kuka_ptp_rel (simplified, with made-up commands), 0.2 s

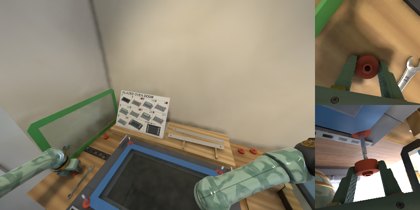R joints 83 38 -121 131 132 -101 99, 140 -211 144, -66 -29 -69, 39 -92 0, 37. L joints 41 57 -55 69 82 -63 32, 493 489 7, 24 3 -97, 10 -100 0, 37. Torso joints 366. Base. Head 0 30. Camera 147 0 658, 87 0 -50, 0 -100 0

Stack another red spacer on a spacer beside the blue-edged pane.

R: PTP_REL {A1 -2.73, A2 -0.63, A3 -0.51, A4 -2.68, A5 -2.76, A6 0.74, A7 -1.47}
R: GRIP(32.2)
L: GRIP(32.4)
